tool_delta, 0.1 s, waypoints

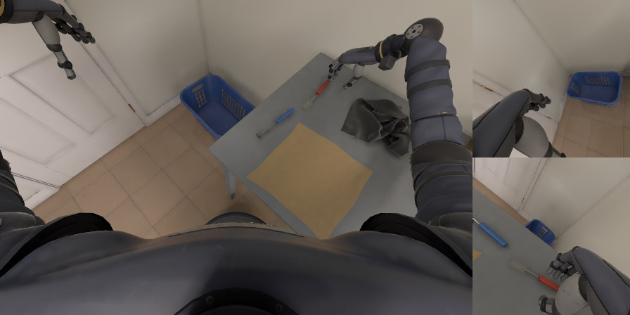R 361 485 509, 0 100 -1, -73 1 69, 37, tips 15 21 124, 21 73 125, 4 73 125, -13 73 122, -28 76 109. L -357 289 385, 0 100 0, 0 0 -100, 96, tips 15 12 123, 21 -106 124, 4 -106 125, -13 -107 122, -28 -104 102. Base. Head 0 66. Camera 597, 0 91 41, 100 0 0

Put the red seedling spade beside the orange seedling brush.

R470544546499499499498t501502500i500499500m500499500r500500500l501500500 L500500500500500500500 B501500500 E496498
